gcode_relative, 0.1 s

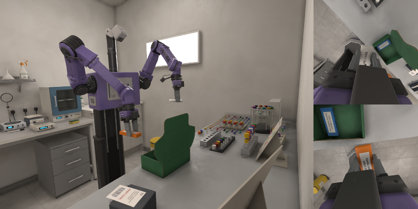R 425 -119 988, 12 2 -99, 21 -98 0, 41. L 455 216 1133, 2 4 -100, 72 -69 -1, 33. Base. Camera 1171 -607 1262, -74 66 -14, 67 74 -4

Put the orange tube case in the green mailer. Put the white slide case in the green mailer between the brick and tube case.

T1 G91 G1 X16.4 Y8.7 Z-9.4 A0.0 B0.0 C-1.3 S35.4
T2 G91 G1 X4.3 Y2.1 Z-20.5 A-0.2 B0.4 C-4.4 S27.6
